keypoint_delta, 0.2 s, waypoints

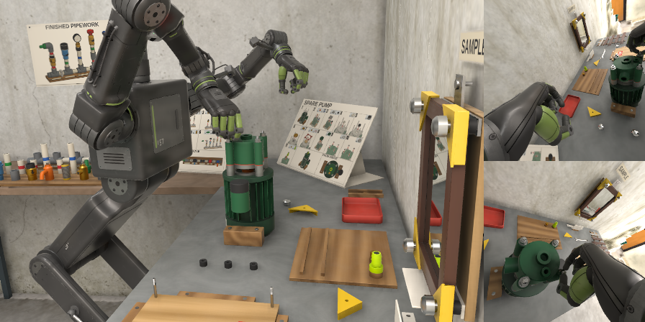R -46 228 1080, 0 100 1, 64 1 -77, 2, tips 18 34 106, 19 58 108, 7 45 63, -10 42 56, -21 42 51. L 144 150 1370, -9 97 -24, -57 15 81, 8, tips 18 -30 106, 18 -64 108, 6 -44 74, -10 -40 66, -22 -39 60. Base. Camera 487, -1 25 97, 100 5 0

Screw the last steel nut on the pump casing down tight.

R499501501499499504502499495t501498500i500502500m500500500r500500500l500500500 L500500499498500504503499497t500500500i500500500m500500500r500500500l500500500 B500500500
